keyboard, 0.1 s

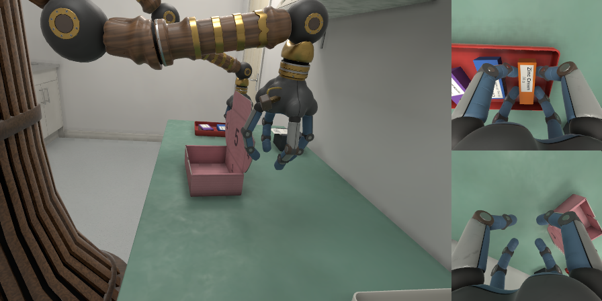R 134 223 592, -5 99 10, -20 -11 97, 64, tips 0 -42 179, 41 0 179, 0 41 179, -42 0 179. L 94 380 1330, 0 100 0, 58 0 81, 51, tips 0 36 178, 34 -1 178, 0 -35 178, -34 1 178. Base. Camera 1266, 3 36 93, 100 -9 0

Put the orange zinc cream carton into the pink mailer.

L> r11 x17
